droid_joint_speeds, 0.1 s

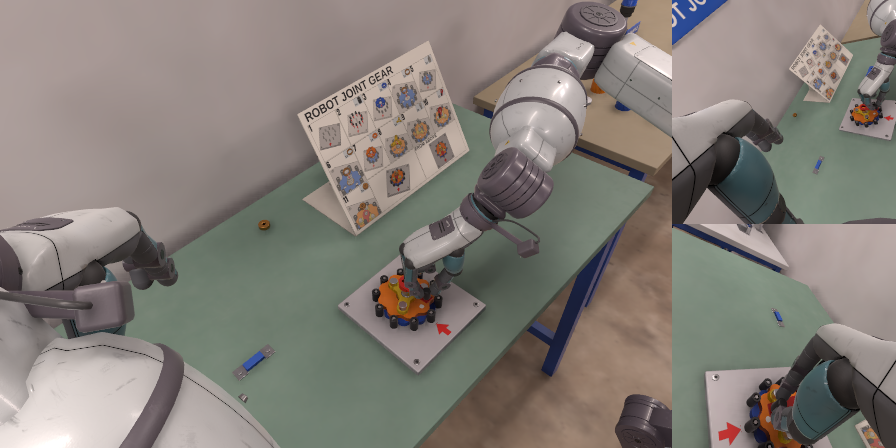R joints 140 27 -93 125 64 -69 69, 605 129 101, 6 1 -100, 81 59 6, 0, tips 21 43 152, 25 71 155, 8 55 79. L joints 150 60 -57 61 104 -115 -35, 669 560 479, 0 0 -100, -61 79 0, 119, tips 21 14 152, 30 -130 154, 6 -130 154. Torso joints 280. Base. Camera 380 644 820, 45 -56 -70, -83 -55 -9

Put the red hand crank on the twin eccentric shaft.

[-0.02, 0.02, -0.01, 0.02, -0.04, 0.00, 0.01, 1.00, 0.015, 0.001, -0.002, 0.000, 0.000, 0.000, 0.000, 0.000, 0.000, 0.00, 0.00, 0.00, 0.01, 0.00, 0.00, 0.01, 0.00, 0.000, 0.000, 0.000, 0.000, 0.000, 0.000, 0.000, 0.000, 0.000, 0.000, 0.000, 0.000, 0.00]
